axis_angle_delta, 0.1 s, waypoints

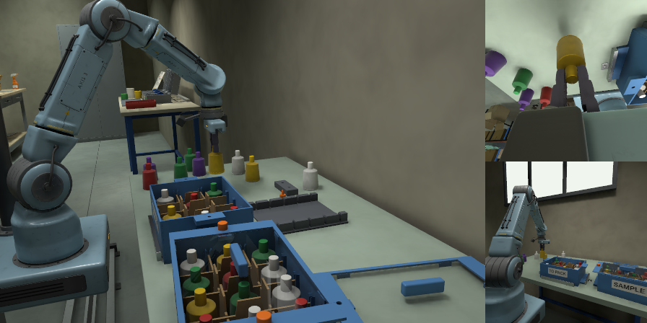R 513 178 142, 1 0 -100, 0 -100 0, 15. Base. Camera 253 -996 401, 27 93 -25, 95 -29 -4

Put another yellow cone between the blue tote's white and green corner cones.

position: -4.0 -6.1 3.0; rotation: 0.12 0.98 0.17 0.8; gripper: 0.0
